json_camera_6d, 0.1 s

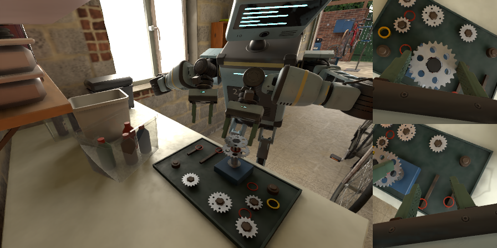R 60 -14 667, -7 99 -11, -98 -5 20, 51. L 171 50 582, -28 96 -2, -82 -23 52, 79. Base. Camera 480, -5 -88 -46
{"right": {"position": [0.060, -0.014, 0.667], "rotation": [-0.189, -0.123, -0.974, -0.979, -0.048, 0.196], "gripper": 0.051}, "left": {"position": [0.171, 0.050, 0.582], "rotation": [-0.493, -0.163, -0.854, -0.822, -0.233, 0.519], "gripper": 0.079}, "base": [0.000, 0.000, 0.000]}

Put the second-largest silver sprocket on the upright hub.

{"right": {"position": [0.060, -0.014, 0.667], "rotation": [-0.189, -0.123, -0.974, -0.979, -0.048, 0.196], "gripper": 0.051}, "left": {"position": [0.171, 0.054, 0.584], "rotation": [-0.493, -0.163, -0.854, -0.822, -0.234, 0.519], "gripper": 0.074}, "base": [0.000, 0.000, 0.000]}
